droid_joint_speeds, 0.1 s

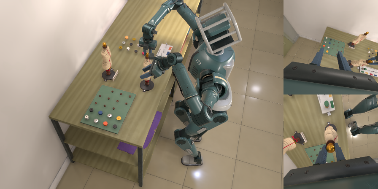R joints 130 29 -117 100 -57 80 167, 435 -114 322, 0 0 -100, -96 29 0, 26. L joints 144 64 -95 114 -82 84 43, 433 258 531, 72 -13 -68, -17 -98 0, 44. Torso joints 383. Base. Camera 364 1243 1585, 5 -62 -78, -100 -8 0

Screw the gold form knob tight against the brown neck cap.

[0.00, 0.00, 0.00, 0.00, 0.00, 0.00, 0.00, 1.00, 0.00, 0.00, 0.00, 0.00, 0.00, 0.00, 0.00, 0.60, 0.000, 0.000, 0.000, 0.00]
